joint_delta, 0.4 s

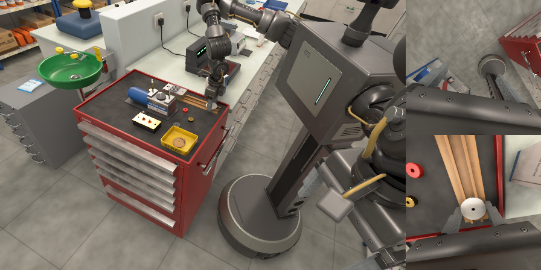R joints 104 34 -123 135 -64 -9 42, 378 -243 909, 0 0 -100, -60 -80 0, 53. L joints -13 141 19 99 -78 48 119, 420 478 1256, 0 0 -100, 0 -100 0, 110. Torso joints 752. Camera 664 564 1576, -22 -66 -72, -97 21 10

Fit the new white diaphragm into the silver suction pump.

R515503506506495515504496 L501500500501500500500500
